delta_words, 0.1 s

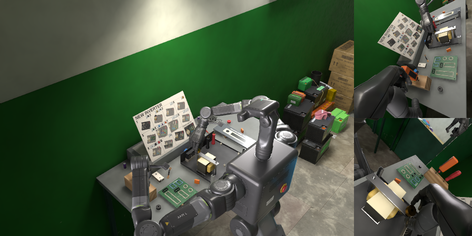R 118 1255 1463, -1 100 0, -54 0 -84, 18, tips 15 23 124, 16 70 126, 6 43 74, -10 40 66, -22 39 60. L -136 1102 1074, 0 100 0, -3 0 -100, 20, tips 17 -22 107, 17 -72 108, 6 -43 74, -10 -40 66, -21 -39 59. Base. Camera 1375, 0 57 82, 100 1 0

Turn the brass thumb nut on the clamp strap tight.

R down 1 ccw 28 close 1t501500500i500500500m500500500r500500500l500500499 L left 1 down 1 tipaway 0 open 1t500500500i500500500m500499500r500500499l500500500 B500500500
